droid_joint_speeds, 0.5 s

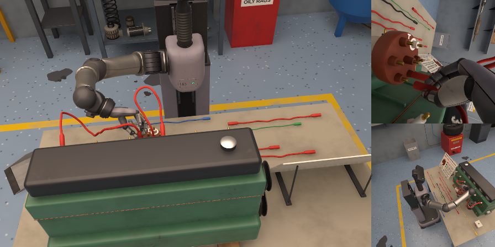R joints 125 52 72 63 -26 -84 -118, 555 -202 306, 58 35 -73, -50 87 1, 8, tips 13 33 104, 18 54 106, 2 53 105, -8 32 50. Torso joints 583. Base. Camera 1290 -86 1102, -69 4 -72, 9 99 -4

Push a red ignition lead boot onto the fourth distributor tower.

[0.02, -0.03, -0.06, 0.04, -0.07, -0.02, 0.03, 1.00, 0.000, 0.000, 0.000, 0.000, 0.000, 0.000, 0.000, 0.000, 0.000, 0.000, 0.000, 0.000, 0.000, 0.000, 0.000, 0.000]
